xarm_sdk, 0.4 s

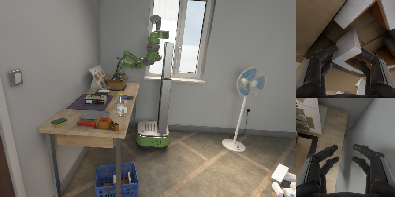R 555 -333 220, 48 -13 -87, 18 -95 24, 36, tips 18 -26 147, 18 26 147, -18 26 147, -18 -26 147. L 548 -77 95, 31 26 -91, -65 76 -1, 37, tips 18 25 147, 18 -28 147, -18 -26 147, -18 28 147. Base. Camera 122 2229 657, -1 -95 -33, -100 -1 6
right.set_servo_cartesian([554.8, -332.8, 220.3, 164.2, -25.7, 17.4])
right.set_gripper_position(245)
right.move_thumb(18.3, -26.2, 146.8)
right.move_index(18.4, 26.1, 146.7)
right.move_middle(-18.4, 26.1, 146.7)
right.move_ring(-18.4, -26.3, 147.1)
left.set_servo_cartesian([547.6, -76.6, 94.7, -179.7, 24.2, -139.2])
left.set_gripper_position(250)
left.move_thumb(18.1, 25.0, 147.0)
left.move_index(18.4, -28.1, 146.7)
left.move_middle(-18.4, -25.8, 146.6)
left.move_ring(-18.4, 27.6, 146.9)
base.move(0.0, 0.0, 0.0)

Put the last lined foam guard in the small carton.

right.set_servo_cartesian([554.8, -332.8, 220.4, 164.2, -25.7, 17.4])
right.set_gripper_position(246)
right.move_index(18.4, 26.4, 146.6)
right.move_ring(-18.4, -26.0, 147.0)
left.set_servo_cartesian([533.2, -49.3, 125.4, -179.3, 15.4, -139.1])
left.set_gripper_position(300)
left.move_thumb(18.1, 30.1, 147.0)
left.move_index(18.4, -29.7, 146.7)
left.move_middle(-18.4, -30.1, 146.6)
left.move_ring(-18.4, 30.3, 146.9)
base.move(0.2, 0.2, 0.0)
